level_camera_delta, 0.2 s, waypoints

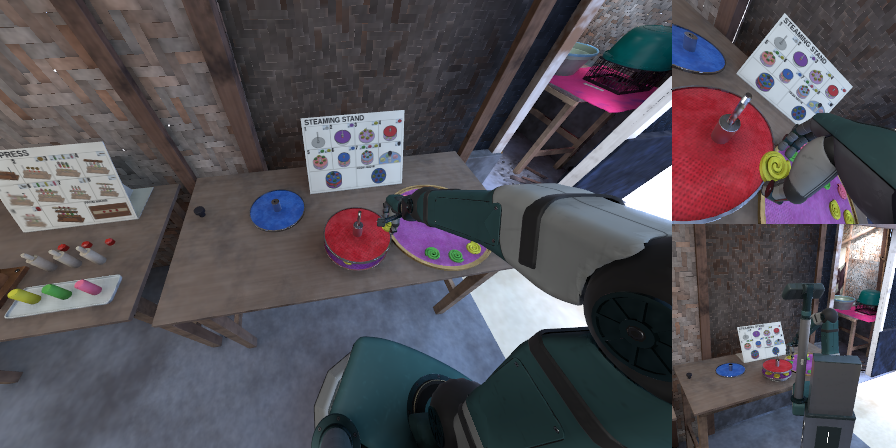R 166 550 424, 0 100 1, -6 -1 100, 48, tips 15 14 124, 21 78 126, 4 77 125. Base. Head 24 53. Camera 708, 0 80 60, 100 0 0

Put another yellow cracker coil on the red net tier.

R472481458499492500485t501510499i499493499m500496499 B500500500
